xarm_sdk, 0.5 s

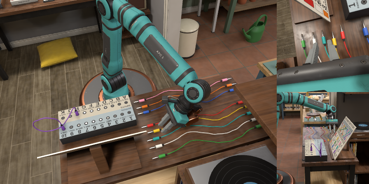R 593 310 886, 19 -56 -81, -95 -32 0, 25. Camera 1148 280 1726, -67 -7 -74, -5 100 -6
arm.set_servo_cartesian([593.4, 310.3, 886.2, -180.0, -36.0, -71.6])
arm.set_gripper_position(197)

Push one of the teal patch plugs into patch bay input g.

arm.set_servo_cartesian([601.5, 290.2, 832.4, -180.0, -36.0, -71.6])
